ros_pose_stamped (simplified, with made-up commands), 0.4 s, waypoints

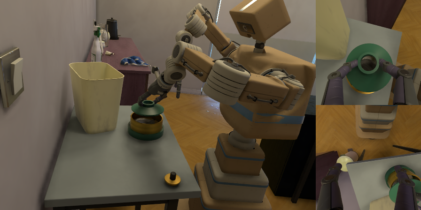R 341 -60 141, 0 0 -100, 0 100 0, 126, tips 0 -74 146, 0 74 147. L 466 99 128, 34 -52 -78, -83 -55 1, 47, tips 0 32 146, 0 -31 146. Base. Camera 459 1015 503, -3 -92 -38, -99 -1 10
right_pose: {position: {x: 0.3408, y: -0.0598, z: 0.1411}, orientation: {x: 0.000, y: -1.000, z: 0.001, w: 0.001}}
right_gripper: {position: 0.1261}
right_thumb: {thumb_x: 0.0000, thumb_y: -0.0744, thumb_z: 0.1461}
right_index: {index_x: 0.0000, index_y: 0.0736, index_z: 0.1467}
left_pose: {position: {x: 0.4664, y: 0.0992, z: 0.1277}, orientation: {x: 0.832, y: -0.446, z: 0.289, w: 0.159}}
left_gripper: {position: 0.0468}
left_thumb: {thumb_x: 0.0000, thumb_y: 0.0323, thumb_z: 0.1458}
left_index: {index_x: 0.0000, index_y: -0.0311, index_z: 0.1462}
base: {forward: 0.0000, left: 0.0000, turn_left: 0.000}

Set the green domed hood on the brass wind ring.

right_pose: {position: {x: 0.3410, y: -0.0602, z: 0.1410}, orientation: {x: 0.000, y: -1.000, z: 0.001, w: 0.001}}
left_pose: {position: {x: 0.4654, y: 0.1189, z: 0.1137}, orientation: {x: 0.836, y: -0.438, z: 0.291, w: 0.157}}
left_gripper: {position: 0.0321}
left_thumb: {thumb_x: 0.0000, thumb_y: 0.0169, thumb_z: 0.1420}
left_index: {index_x: 0.0000, index_y: -0.0094, index_z: 0.1403}
